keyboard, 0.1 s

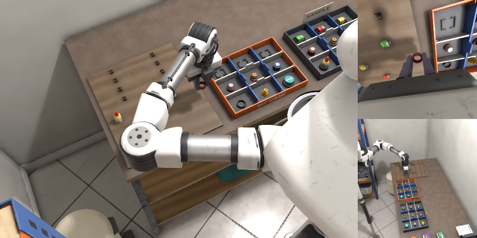R 21 1006 703, 0 100 0, 90 0 44, 25. Base. Camera 1085, -5 87 50, 100 5 0

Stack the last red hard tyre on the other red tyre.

> d22 f2 w6 x25
